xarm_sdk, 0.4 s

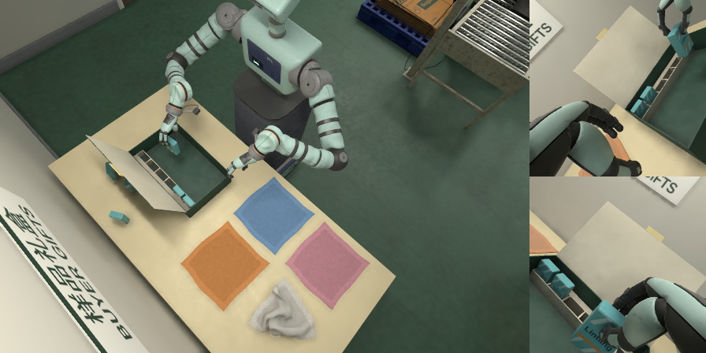R 587 -45 180, 23 20 -95, 96 12 26, 20, tips 13 23 105, 18 56 105, 4 56 105. L 496 244 202, 17 -4 -99, -95 25 -17, 43, tips 13 -11 104, 18 -67 105, 3 -67 105. Base. Camera 832 601 1257, -34 -23 -91, -69 72 7
right.set_servo_cartesian([587.0, -44.6, 180.0, 165.0, -9.6, 99.8])
right.set_gripper_position(210)
right.move_thumb(13.1, 23.1, 104.7)
right.move_index(18.0, 55.5, 105.3)
right.move_middle(4.0, 55.7, 105.2)
left.set_servo_cartesian([496.1, 243.7, 201.9, -170.1, 0.2, -104.6])
left.set_gripper_position(458)
left.move_thumb(12.7, -11.3, 104.3)
left.move_index(17.6, -67.2, 105.4)
left.move_middle(3.5, -67.5, 105.5)
base.move(0.0, 0.0, 0.0)

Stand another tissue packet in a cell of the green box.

right.set_servo_cartesian([629.9, 8.6, 174.1, 164.8, -9.9, 93.7])
right.set_gripper_position(55)
right.move_thumb(13.5, 30.2, 102.9)
right.move_index(17.8, 51.0, 104.2)
right.move_middle(4.1, 53.6, 104.7)
left.set_servo_cartesian([496.1, 244.3, 201.7, -170.1, 0.1, -104.7])
left.move_thumb(12.8, -11.3, 104.3)
left.move_index(17.5, -67.4, 105.4)
left.move_middle(3.4, -67.6, 105.5)
base.move(-0.1, 0.0, 0.0)
